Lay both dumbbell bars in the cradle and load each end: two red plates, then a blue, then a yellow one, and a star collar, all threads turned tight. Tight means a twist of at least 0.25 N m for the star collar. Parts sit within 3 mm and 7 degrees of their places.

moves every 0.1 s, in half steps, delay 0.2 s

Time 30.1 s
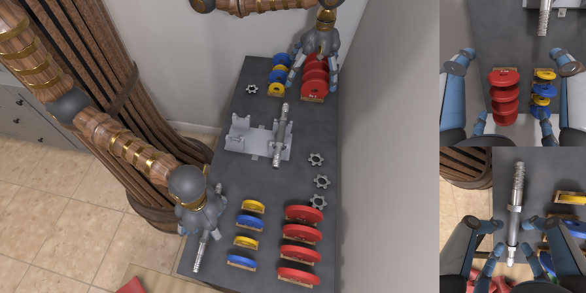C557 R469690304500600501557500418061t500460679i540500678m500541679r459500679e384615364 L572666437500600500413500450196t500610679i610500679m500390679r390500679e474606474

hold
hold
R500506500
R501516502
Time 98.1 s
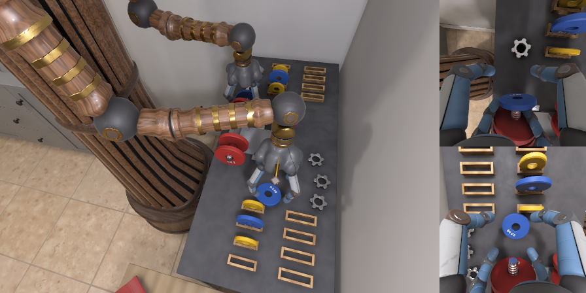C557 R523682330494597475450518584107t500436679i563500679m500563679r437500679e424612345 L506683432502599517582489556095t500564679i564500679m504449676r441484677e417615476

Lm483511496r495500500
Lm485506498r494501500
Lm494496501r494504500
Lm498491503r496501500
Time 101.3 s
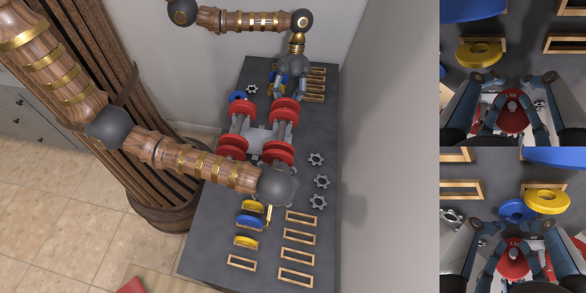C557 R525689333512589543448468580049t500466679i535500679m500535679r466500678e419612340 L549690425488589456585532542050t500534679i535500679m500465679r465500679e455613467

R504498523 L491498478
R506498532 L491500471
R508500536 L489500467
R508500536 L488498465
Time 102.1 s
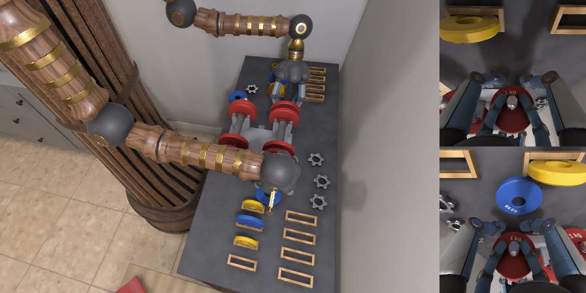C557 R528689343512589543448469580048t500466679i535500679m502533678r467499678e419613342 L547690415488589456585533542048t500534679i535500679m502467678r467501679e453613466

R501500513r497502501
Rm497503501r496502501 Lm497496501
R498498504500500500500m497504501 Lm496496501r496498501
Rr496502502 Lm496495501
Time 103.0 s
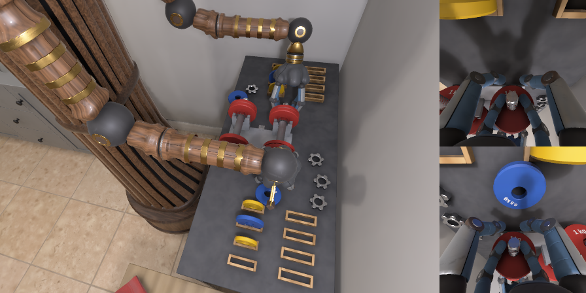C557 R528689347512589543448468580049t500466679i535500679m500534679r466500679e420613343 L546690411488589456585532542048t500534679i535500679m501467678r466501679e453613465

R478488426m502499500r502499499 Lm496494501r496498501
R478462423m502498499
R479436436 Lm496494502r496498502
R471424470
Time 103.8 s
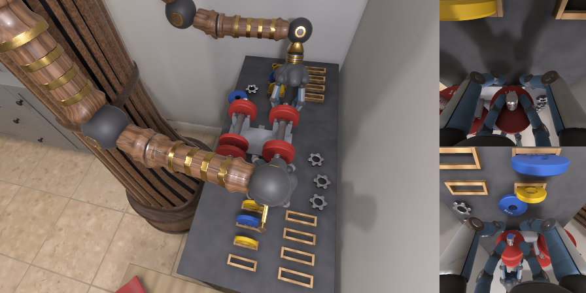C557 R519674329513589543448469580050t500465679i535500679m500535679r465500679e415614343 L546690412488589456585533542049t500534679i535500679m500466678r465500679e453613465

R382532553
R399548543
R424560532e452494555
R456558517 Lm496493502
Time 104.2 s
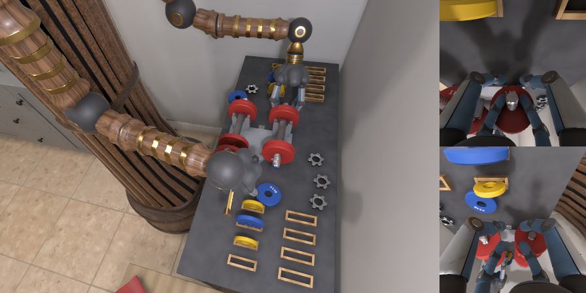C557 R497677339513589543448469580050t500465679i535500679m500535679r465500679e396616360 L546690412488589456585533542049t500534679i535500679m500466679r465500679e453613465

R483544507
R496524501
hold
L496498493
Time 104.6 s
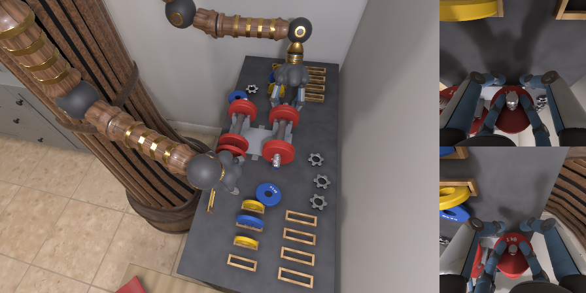C557 R486688344512589544448468579050t500466679i535500679m500535679r465500679e389615368 L546690412488589456585533542050t500534679i535500679m500465679r465500679e453613465

hold
hold
R501498504
R502500511 Lr497499501
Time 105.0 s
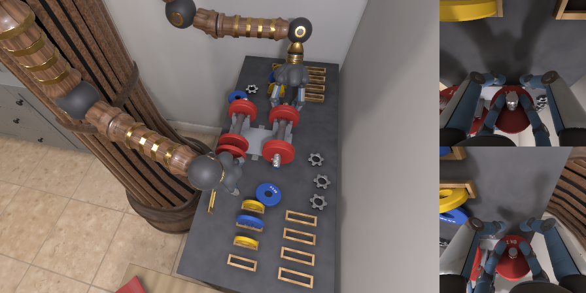C557 R486689344512589543448468579050t500466679i535500679m500535679r465500679e389615368 L546690412488589455585533542050t500534679i535500679m500465679r465500679e453613465

R504500520
R505498530 Lm496494501
R506498534
R508500536
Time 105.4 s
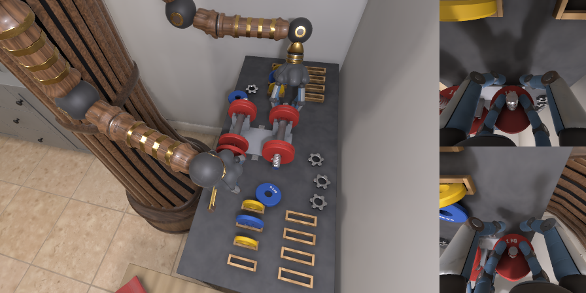C557 R487689347512589543448468580050t500466679i535500679m500535679r465500679e389615368 L546690412488589455585533542050t500534679i535500679m500465679r465500679e453613465

R508502536
R508500536m498502501
R504500526
R502500517m498502501r498502500 Lm496493502
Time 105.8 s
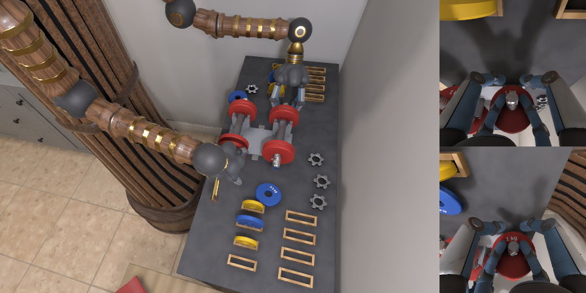C557 R489689355512589544448468579048t500466679i535500679m501534678r467499679e387615370 L546690412488589455585533542049t500534679i535500679m500466679r465500679e453613465

Rm498502501 Lr497498501
Rm497503502r497502500
hold
Rm496504502r496503501
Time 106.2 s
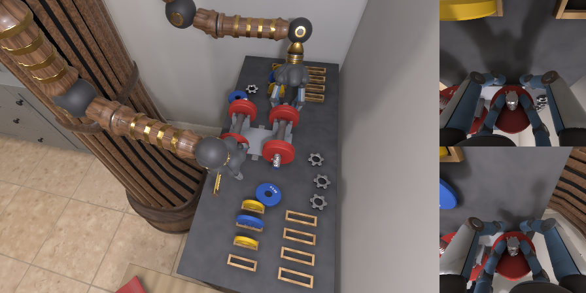C557 R490689357512589544448468579048t500466679i535500679m502533678r467499678e387615370 L546690412488589455585533542049t500534679i535500679m500466679r465500679e453613465

R498500501t500497500i503500500m496506501r493503501 L496498495t500503500i502500500m495490502r494498501
R496500493t500491500i508500500m495513500r486503501 L498498504t500508500i508500500m495484502r487498501
R493498480t500486500i514500500m496521500r479503501 L503498516t500513500i513500500m496476501r479498500
R487496458t500484500i517500500m497528499r473502500 L508496536t500516500i517500500m497470500r474498499
R484492437497500500500t500483500i518500500m500525499r478500500 L512492553503502500500t500518500i518500500m499468498r478500499
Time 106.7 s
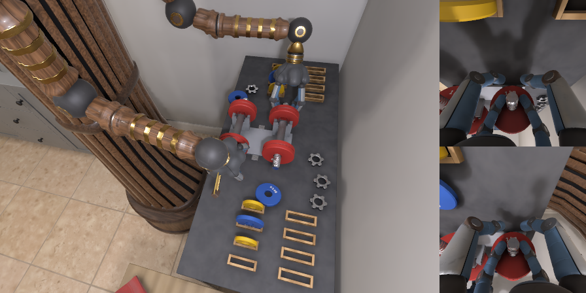C557 R490689357512589544448468579054t500462679i537500679m499536679r463500678e387615370 L546690412488589455585533542055t500538679i537500679m499463679r462500679e453613465

R489474430493498501500t500483500i519500500m502516499r485498500 L513476558507506496500t500518500i519500500m502482498r485501499
R497450430486494502500t500482500i519500500m503512500r488498500 L509456550512508492500t500518500i519500500m503491499r488502500
R507428432480492502500t500482500i519500500m502512500r487499500 L503440546518510490500t500517499i519500499m503494500r488501500
R516416433476490503500t500484500i517500500m501513500r486500500 L498434547522512489500t500516500i518500500m502491501r486501501
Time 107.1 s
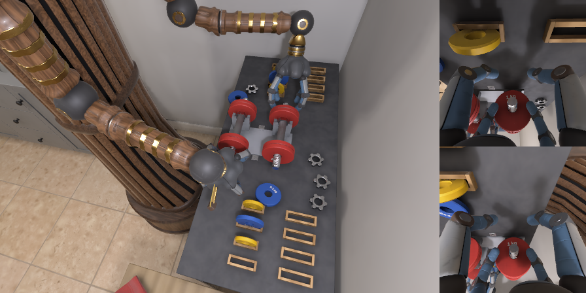C557 R487687345512590542448470580104t500441679i558500679m498565678r436501679e389615367 L549687422488590458586531541110t500559679i557500679m497429679r436499679e454612467

R519424428474494507500 L497452564525508492500t500511500r490500500
R524442418473500508500t500495500r494500500 L497476585527500495500
R527470407474504510500 L498494598529494496500
R528496401475508508500t500499500 L498504600530492495500
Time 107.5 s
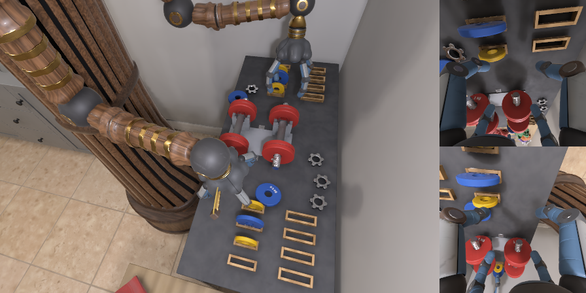C557 R490671329508596526444482581138t500421679i578500679m500579679r422500679e394616361 L550676434493596472591518539138t500579679i578500679m500421679r421500679e451613468

R525524404475508508500i501500500 L496518599529492493500
R523546411474506507500 L495530597529492493500
R521564423474504507500 L496540589526494493500
R517574437476502505500 L498546576523494496500
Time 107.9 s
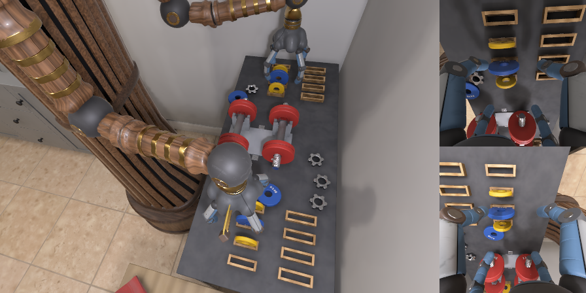C557 R496670308502600508449494586141t500420679i580500679m500580678r420500679e404615352 L550677456498600492589505546142t500581679i581500679m500419679r420500679e447614470

R513570457481500503500 L497548554517496495500
R507560475489500499500 L498544531510498496500
R501542489 L496534514
R496526498 L498522504
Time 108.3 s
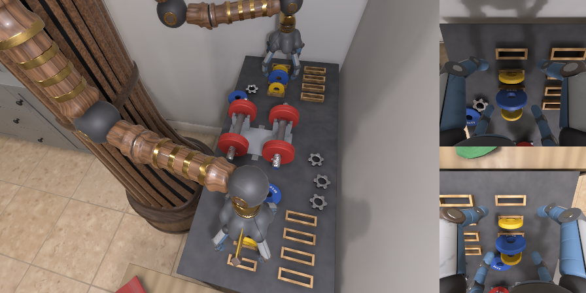C557 R500684293497600493450505587141t500419679i580500679m500580678r419500679e410615347 L550686472502600508587495549142t500581679i581500679m500419679r420500679e444615471

R497512503 L497510500502500499500
L497502500
hold
hold
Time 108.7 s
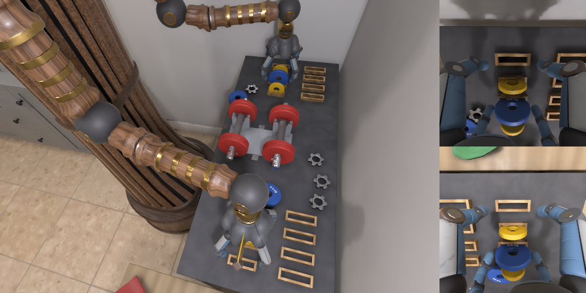C557 R500691291498600490450507587141t500419679i580500679m500580678r419500679e410615347 L550692474502599510587493549142t500581679i581500679m500419679r420500679e444615471

R498502501t500506500i495500500m500494501r505500500 L499502498t500493500i495500500m500505500r506500500
R498504501t500511500i489500500m500488501r511500500 L499504498t500488500i490500500m500510500r511500500
Rt500511500i488500500m500487500r512500500 Lt500488500i489500500m500511500r512500500
Rt500509500i488500500m500501500r512500500 Lt500491500i489500500m500511500r512500500
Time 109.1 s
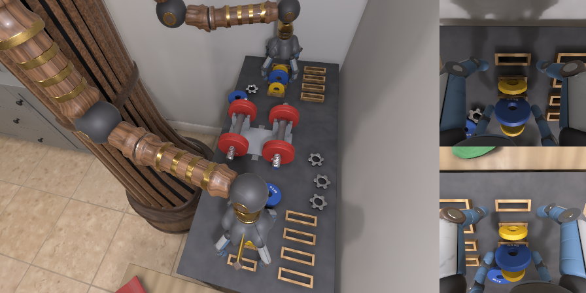C557 R500692291498599490450507587136t500422679i578500679m500578679r422500679e410615347 L550692474502599510587493549136t500577679i579500679m500421679r422500679e444615471

R498498501t500498500i498500500m500498500r502500500 L497498500t500502500i498500500m500503500r503500500
Rt500503499i491500499m499488499r511501499 Lt500497499i491500499m499512499r512499499
R498500504t500511498i482500497m499474497r522501497 L497500497t500489498i481500497m498523497r523499497
Rt500519497i473500494m499467494r531501494 L497500497t500482496i473500494m498531494r531499494
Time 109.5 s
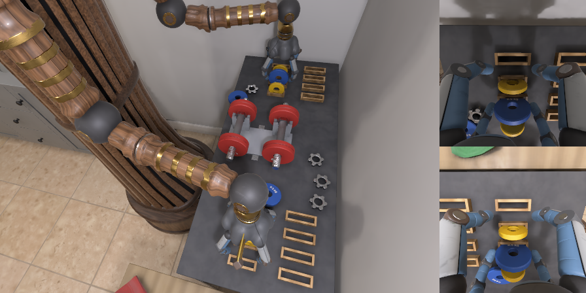C557 R500692292498599490450507587125t500430679i567500679m501575679r429499679e409615347 L550692473503599510587493549122t500569679i568500679m502428679r429501679e444615471

R500498503r528503494 L497498497t500487497i480500495m497527494
R498498501498500501500t500495501i512500502m496497500r502504500 Lt500506502i511500502m496503500r502496500
Ri520500505m495498501 L500496503
R497496497t500490502m494498500r500506501
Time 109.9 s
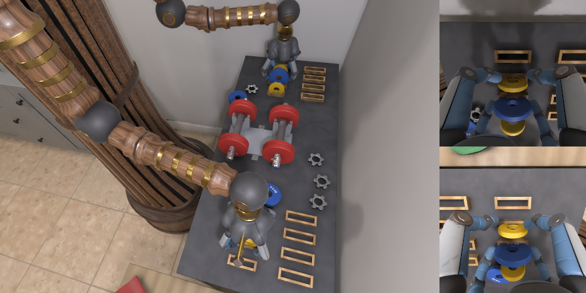C557 R500692293498600490450507586098t500447676i543500674m507565678r437493678e409615348 L549693472502599510587493549098t500553676i544500674m507435678r436507678e443615471

Rm493495500r503507500 Li507500501m493504500r503493500
Ri502500500m492493499r504508500 Lm492506500r505492500
Rm492492499r506508500 Lm492507499r506492500
R498498501m491491499r507509500 Lm491509499r507491500
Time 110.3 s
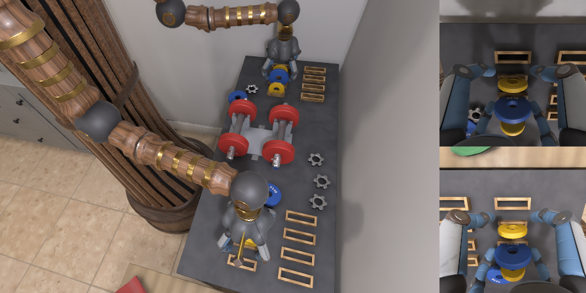C557 R500692293497599490450507586113t500436679i563500679m504569679r432496679e409615347 L549692472503599510587493549112t500564679i563500679m504432679r432504679e443615471

R498492501m491490499r509509499 L497492500m491510499r509491499
R498486501m491489499r511509499 L497484500m491511499r510491499
R498472501m491487498r512509498 L497470500m491512498r512491498
R500456503m490486498r513510498 L497456500m491514498r513491498
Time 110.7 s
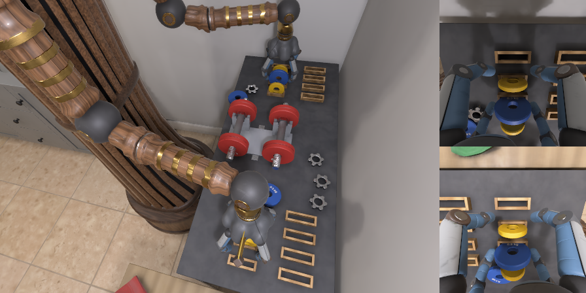C557 R500691292497599490450508586113t500436679i564500679m502569679r430498680e409615348 L549692472503599510587493549114t500564679i563500679m502431679r430502680e443615471

R504442507m490485498r515510498 L499444493m490515498r514490498
R507434517m490484497r516510497 L498436480m490516497r515490497
R523430538m489483497r517511497 L502430453m490517497r517490497
R538432562m489482497r518511497 L503432428m490518497r518489497
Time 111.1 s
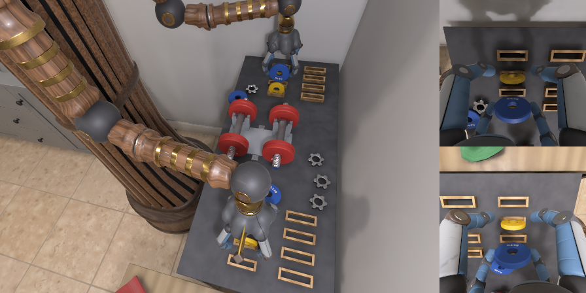C557 R501682294497599489450508586114t500436679i564500679m502569679r430498680e409615348 L549683471503599511587492549114t500564679i563500679m502431680r430502680e443615471

R553450581m489481497r519511497 L505450403m489519497r518489497
R559476592m488480496r520512496 L504478390m489520496r519488496
R558510593m488479496r521512496 L504512390m488521496r520488496
R554536589m487478496r522513496e532494488 L504536398m488522496r521488496
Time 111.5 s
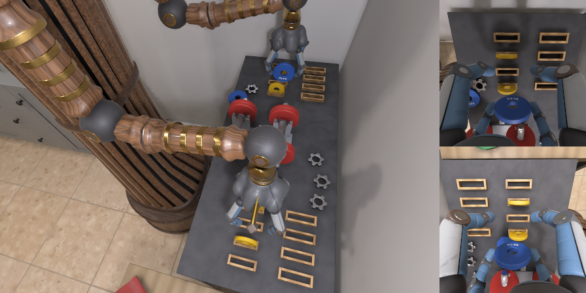C557 R510671308497599489450508586113t500436679i564500679m502569679r431498679e413614347 L550671454503599511587492549113t500564679i563500679m502431679r431502679e446614469

R542548575m487477495r523513495 L499548413m487522495r522487495
R529546557m487476495r524513495 L494546433m487523495r523487495
R517532541m486475495r525514495 L493532458m487524495r524486495
R506514522m486474495r525514494 L494514478m486525495r524486495
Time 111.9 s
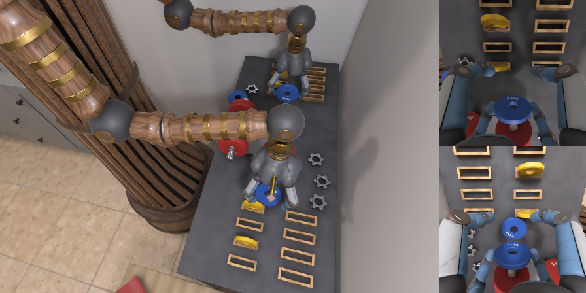C557 R522679325496599488450508586113t500436679i564500679m502569679r431498679e419613346 L551680433502599512587492549113t500564679i563500679m502431679r431502679e451613464

R498502510m485473494r526515494 L496502493m486526494r525485494
Rr527515494 Lm485527494r526485494
Rm484472494r528516494 Lr527484494
Rm484471493r528516493 Lm484528493
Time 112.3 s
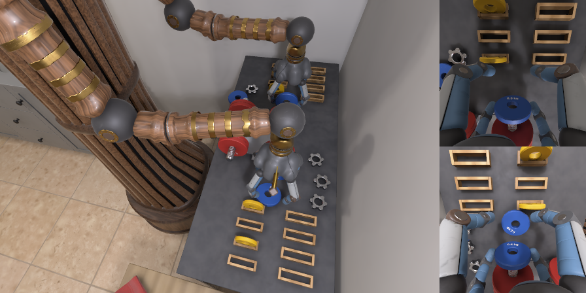C557 R523683330497599489450508586113t500436679i564500679m503569679r432497679e421613346 L550684429503599511587492549113t500564679i563500679m502432679r432502679e452613463

Rm483470493r529517493 Lm484529493r528484493
R498496501m483469493r530517493 L497496500m483530493r529483493
Rm482469492r531518492 L496496498500500500500m483530492
R498494507499500498500m482468492 L496496495502500499500m482531492r530482492
R501494510497502500500m481467491r532519491 L495494491502498499500m482532492r531482492
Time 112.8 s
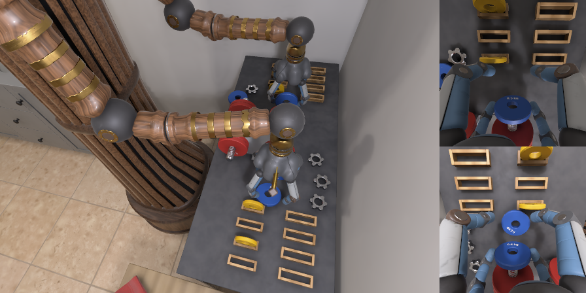C557 R523683330497599489450508586112t500436679i564500679m503568679r432497679e421613346 L550684429503599511587492549112t500564679i563500679m503432679r432502679e452613463

R502496514r533519491 L494494487r532481492
R503496516500500500500m481466491r534520491 L494496484500500500500m481533491r533481491
R502496517m480465490 L494496484500500500500m481534491
R502496517m480464490r535520490 L493496483m480534490r534480490
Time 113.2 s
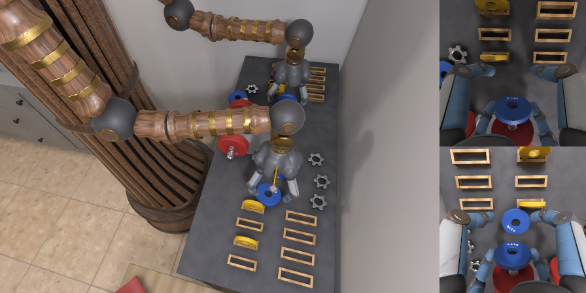C557 R524683331497599487451510587112t500436679i564500679m503568679r432497679e422613346 L550684427503599513586491550112t500564679i563500679m503432679r432502679e452613462

R500496516m479464489r536521490 L494496487m480535490r535480490
R501494510m478463489 L495494491m479536490r536479490
R498494504r537522489 L496494495
Rm477462488 Lm479537489r537479489
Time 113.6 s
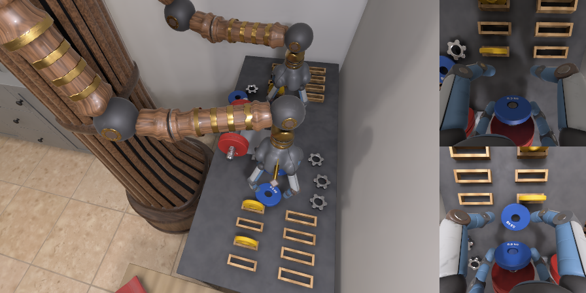C557 R525683335497599487451510586112t500436679i564500679m503568679r432497679e422613347 L549684424503599514586490550112t500564679i563500679m503432679r432503679e453613461

Rm477461488r538523488 Lm478538489r538478489
Rm476461487r539523488 Lr538478488
R498496501m476460487 L497496500m477539488r539477488
R501496507m475459486r540524487 L498496494r540477488
R502494514r541524487 L495496488m477540487r540477487
R502494514m475458485r541525486 L494494487m476541487r541476487
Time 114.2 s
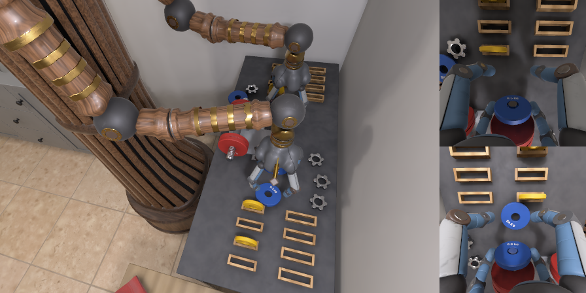C557 R525683335497599487451510587112t500436679i564500679m503568679r432497679e422613347 L548684423503599513586490550112t500564679i563500679m503432679r432502679e453613461

R502494514m474458485r542525486 L494496487r541476486
Rm474457485r543525486 L495496491m475542486r542475486
Rm473456484r543526485 Lm475543486r543475486
Rr544526485 Lr543475485
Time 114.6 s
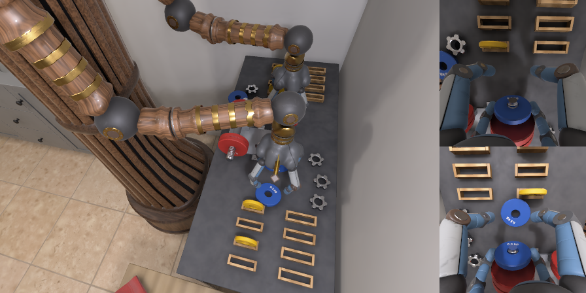C557 R526683338496599487451510587112t500436679i564500679m503568679r432497679e423612347 L548684420503599513586490550112t500564679i563500679m503432679r432503679e453612460

R498496501m472456484r544527484 Lm474544485r544474485
Rt500496500i504500500m471459485r541527485 Lt500504500i504500500m473541486r541474486
Rt500490500i510500500m470464487r536528488 Lt500509500i510500500m473535488r536473488
Rt500485500i515500500m469471489r529529490 Lt500514499i515500500m472529490r530472490
Rt500483500i518500500m468478492r522530493 Lt500517500i518500500m471522493r522471493
Rt500483500i518500500m467486495r513531496 Lt500518500i518500500m470514496r514470496
